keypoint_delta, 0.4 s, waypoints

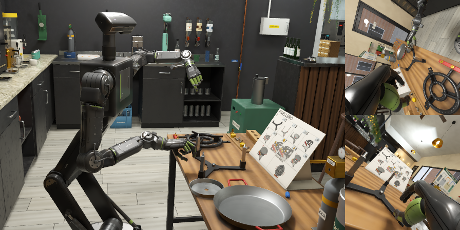R 110 649 1511, 64 77 1, 77 -64 2, 27, tips 19 25 124, 17 68 126, 6 67 126, -10 40 64, -21 40 58. L 162 422 1982, 41 91 -10, 3 10 99, 17, tips 16 -24 124, 15 -70 125, 7 -44 74, -10 -40 66, -21 -39 59. Base. Camera 734, 1 28 96, 100 -5 0

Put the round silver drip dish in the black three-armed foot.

R487483393459518498461538497t498502500i499503500m500498500r500500501l500499501 L499500500t500500500i500500500m500500500r500500500l501500500 B500500500
